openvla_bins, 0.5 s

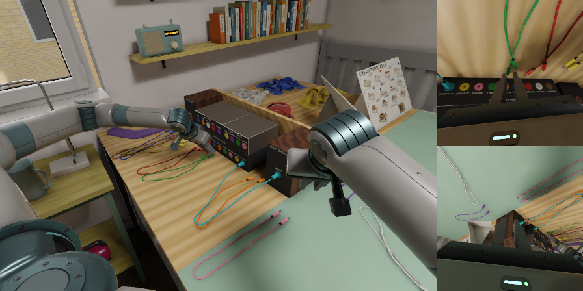R 221 94 568, 18 39 90, -97 -7 22, 21. L -39 23 1032, 39 44 81, -79 -28 54, 19. Base. Camera 595, -7 -85 -53

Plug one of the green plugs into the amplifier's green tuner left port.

128 128 128 128 128 128 41 126 134 126 131 168 152 38 128 128 128
